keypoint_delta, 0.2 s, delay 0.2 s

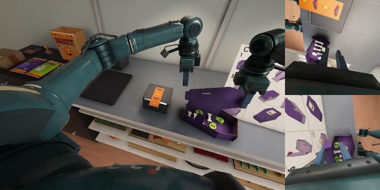R 370 339 314, 15 98 -9, -30 -4 -95, 42. L 185 329 419, 16 98 -9, 30 4 95, 24. Base. Head 31 45. Camera 1308, 0 70 71, 100 0 0

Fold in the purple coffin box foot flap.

R476505521433502501445504538 L500500500 B500500500
